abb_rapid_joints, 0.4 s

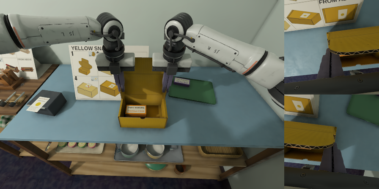R joints 83 17 -75 75 -105 98 56, 557 -76 180, 10 0 -99, 0 -100 0, 2. L joints 102 23 -104 80 -82 80 58, 553 115 179, 10 0 -99, 5 -100 0, 2. Torso joints 389. Base. Head 3 46. Camera 151 4 560, 70 4 -72, 5 -100 0
T_ROB_R: MoveAbsJ [83.4,16.7,-74.9,75.1,-104.7,97.6,55.9], vmax, fine, tool0;
T_ROB_R: g_MoveTo 1.7;
T_ROB_L: MoveAbsJ [102.1,23.3,-104.3,80.0,-82.4,79.5,57.9], vmax, fine, tool0;
T_ROB_L: g_MoveTo 1.7;
Set_torso [389.3];
Set_base [0.0,0.0,0.0];
Set_head [3.0,45.9];

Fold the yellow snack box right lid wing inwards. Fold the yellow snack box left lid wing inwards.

T_ROB_R: MoveAbsJ [80.2,23.5,-77.8,95.0,-115.4,92.4,71.1], vmax, fine, tool0;
T_ROB_R: g_MoveTo 0.0;
T_ROB_L: MoveAbsJ [104.2,28.4,-108.5,99.1,-97.2,71.3,77.8], vmax, fine, tool0;
T_ROB_L: g_MoveTo 0.0;
Set_base [-0.1,0.0,0.0];
Set_head [2.9,45.9];
